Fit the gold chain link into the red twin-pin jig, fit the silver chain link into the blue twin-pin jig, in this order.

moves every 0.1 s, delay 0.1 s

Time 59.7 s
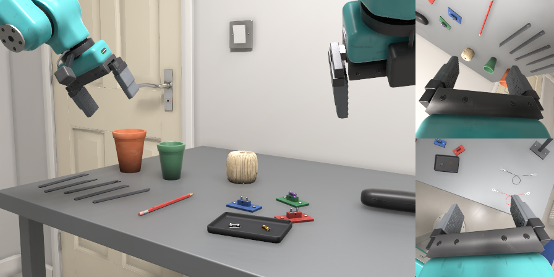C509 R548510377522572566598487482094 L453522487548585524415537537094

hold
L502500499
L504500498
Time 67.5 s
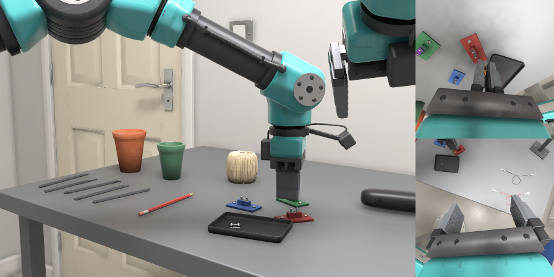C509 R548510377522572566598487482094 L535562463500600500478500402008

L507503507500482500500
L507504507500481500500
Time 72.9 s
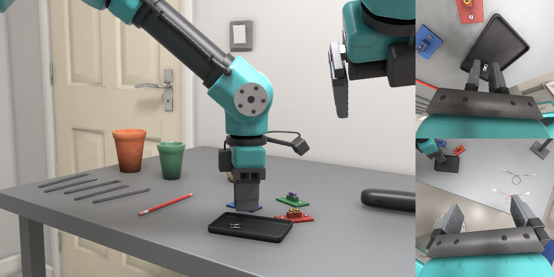C509 R548510377522572566598487482094 L514566456500600501503501400021

L497507499499503501500
L500503500
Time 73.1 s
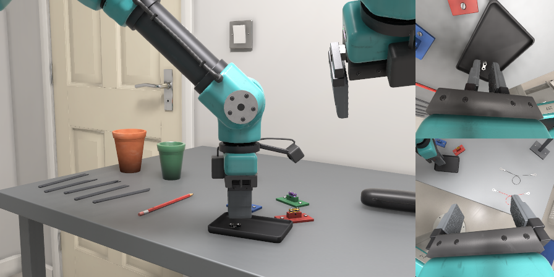C509 R548510377522572566598487482094 L512568455500600500499500400021

hold
L500501500
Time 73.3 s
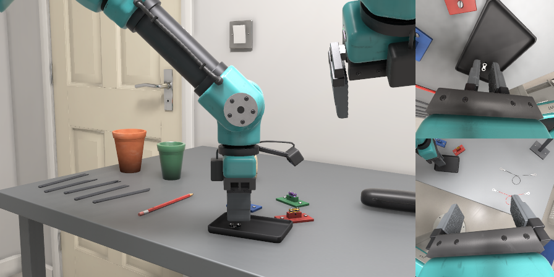C509 R548510377522572566598487482094 L512569455500600500498500400021

hold
L500500500
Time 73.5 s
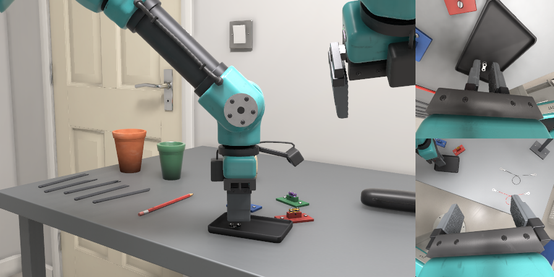C509 R548510377522572566598487482094 L512569455500600500498500400021

hold
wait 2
L501502500
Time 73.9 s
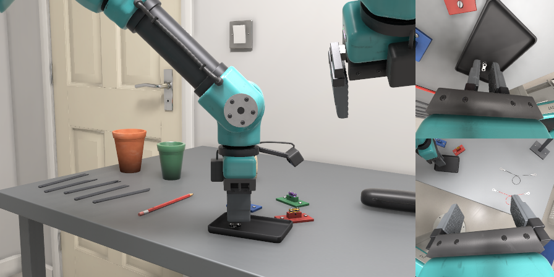C509 R548510377522572566598487482094 L512569455500600500498500400021

L501504500
L501505500
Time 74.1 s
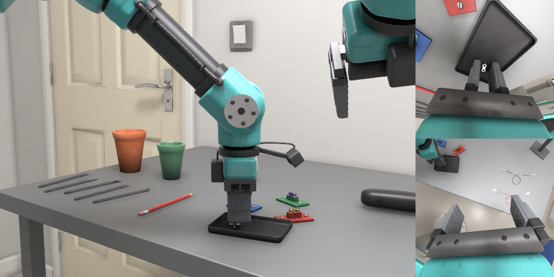C509 R548510377522572566598487482094 L512570455500600500498500400021

L500505501500499500500
L500505501
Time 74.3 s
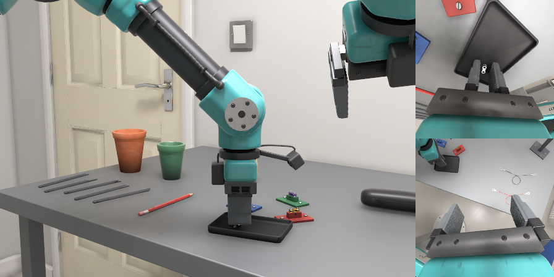C509 R548510377522572566598487482094 L512571455500600500499500400021

L500504500
L500503500
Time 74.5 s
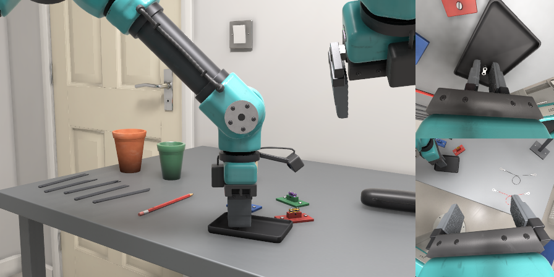C509 R548510377522572566598487482094 L512572455500600500499500400021

L500503500
L500504500
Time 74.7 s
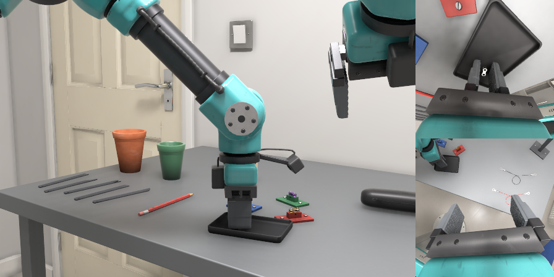C509 R548510377522572566598487482094 L512573455500600500499500400021

L500503500
L500503500
